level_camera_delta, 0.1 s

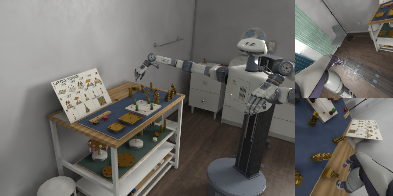R -70 692 2023, -28 91 30, -65 5 -76, 29, tips 15 17 125, 15 77 126, 6 44 74, -10 40 66, -21 39 60. L 531 507 1049, 0 100 0, 90 0 44, 96, tips 15 12 123, 21 -106 124, 4 -106 125, -13 -107 122, -28 -104 102. Base. Camera 806, 0 40 92, 100 -1 0

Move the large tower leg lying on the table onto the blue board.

R492513503509485511501t500500500m499499500r500499500l500500500 L500500500 B500500500
